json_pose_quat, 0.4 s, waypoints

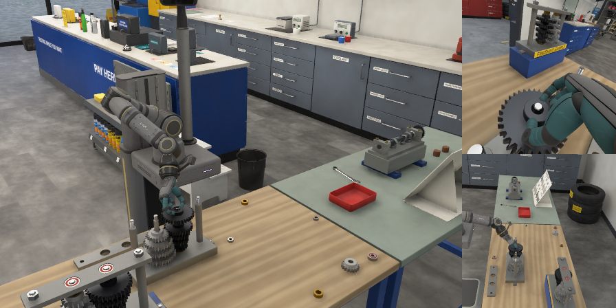R 525 -222 991, 49 19 -85, 37 -93 1, 19, tips 13 18 92, 14 60 93, 6 38 53. Base. Camera 1589 -787 1733, -74 53 -41, 59 81 0
{"arm": {"position": [0.525, -0.222, 0.991], "rotation": [0.049, -0.944, -0.181, -0.270], "gripper": 0.019, "thumb": [0.013, 0.018, 0.092], "index": [0.014, 0.060, 0.093], "middle": [0.006, 0.038, 0.053]}, "base": [0.000, 0.000, 0.000]}

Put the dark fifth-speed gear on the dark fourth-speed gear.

{"arm": {"position": [0.523, -0.222, 0.973], "rotation": [0.049, -0.945, -0.181, -0.269], "gripper": 0.004, "thumb": [0.016, 0.040, 0.081], "index": [0.018, 0.037, 0.081], "middle": [0.006, 0.037, 0.053]}}
